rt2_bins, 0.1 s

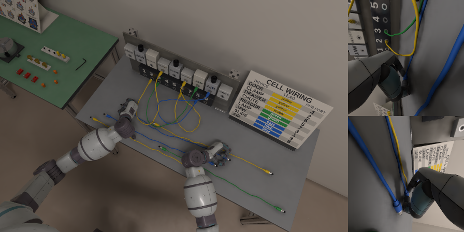R 793 -365 7, 5 -79 -62, 100 1 8, 2, tips 23 43 133, 26 75 135, 9 54 93. L 804 309 7, 17 77 -61, -98 16 -8, 1, tips 24 -43 134, 26 -75 136, 8 -54 93. Base. Camera 365 -266 1279, 37 20 -91, 46 -89 0

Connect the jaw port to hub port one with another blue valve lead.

0 128 128 128 128 128 128 255 128 131 126 128 125 126 128 128 128 128 128 128 128 128 128 255 129 124 126 129 131 126 129 129 126 128 128 128
